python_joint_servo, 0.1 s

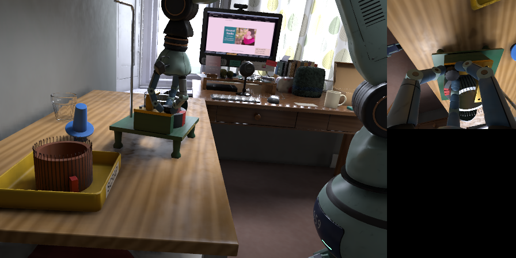R joints 17 10 103 0 51 29, 438 -148 140, 6 -8 -100, 69 -72 10, 27, tips 0 -21 145, 23 3 146, -11 17 145. Torso joints 151. Base. Camera 386 611 320, -2 -95 -30, -100 0 8
arm.servo_j([0.300, 0.178, 1.797, 0.003, 0.895, 0.509])
arm.gripper.move(0.027)
arm.move_thumb(0.000, -0.021, 0.145)
arm.move_index(0.023, 0.003, 0.146)
arm.move_middle(-0.011, 0.017, 0.145)
torso.move(0.151)
base.move(0.000, 0.000, 0.000)

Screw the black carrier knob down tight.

arm.servo_j([0.296, 0.170, 1.796, -0.003, 0.895, 0.459])
arm.gripper.move(0.032)
arm.move_thumb(0.000, -0.024, 0.145)
arm.move_index(0.025, 0.006, 0.146)
arm.move_middle(-0.015, 0.018, 0.145)
